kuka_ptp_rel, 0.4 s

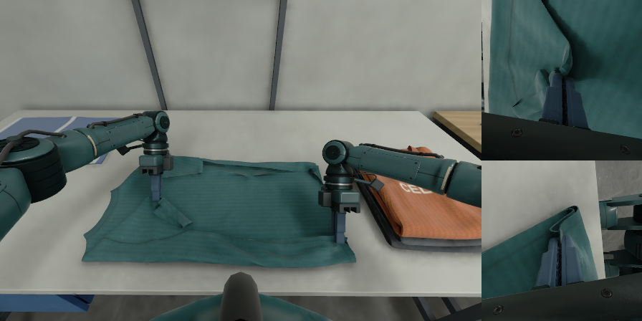R joints 72 41 -95 80 107 -104 -50, 373 -241 847, -67 1 -75, -75 0 67, 3. L joints 78 21 -99 43 104 -106 -69, 495 241 856, -57 3 -82, 82 0 -57, 2. Torso joints 400. Base. Head 0 42. Camera 113 0 1335, 74 0 -67, 0 -100 0

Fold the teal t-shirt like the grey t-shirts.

R: PTP_REL {A1 0.00, A2 -0.20, A3 0.20, A4 -0.30, A5 -1.08, A6 0.97, A7 -0.25}
R: GRIP(0.6)
L: PTP_REL {A1 -0.53, A2 -2.30, A3 -0.09, A4 -4.70, A5 -0.58, A6 -0.25, A7 -2.46}
L: GRIP(0.4)
